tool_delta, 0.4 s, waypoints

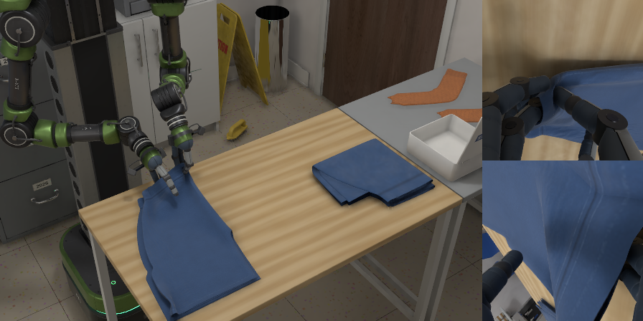R -225 1327 1537, 50 75 -44, -30 63 72, 85, tips 0 -52 145, 12 50 147, -12 50 147. L -181 1281 1581, 6 98 -18, 55 -18 -82, 0, tips 0 -4 143, 12 -21 144, -12 -9 149. Base. Camera 2158, 0 62 79, 100 1 0

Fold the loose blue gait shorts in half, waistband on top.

R505490506500501499500t500500501i500500500m500500500 L500499502t500482487i500501500m500528485 B500500500
